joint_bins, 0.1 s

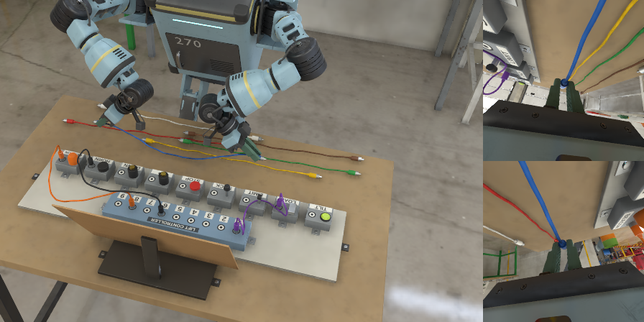R joints 135 16 -129 101 95 -98 -10, 468 -231 84, -2 -69 -72, 100 -6 3, 14. L joints 131 28 -124 105 84 -103 -14, 478 286 86, 1 70 -71, -100 -4 -5, 13. Torso joints 427. Base. Camera 1641 486 1234, -69 -15 -71, -25 97 4

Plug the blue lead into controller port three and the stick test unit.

133 131 139 126 133 132 131 0 133 135 137 123 133 132 127 0 128 128 128 128
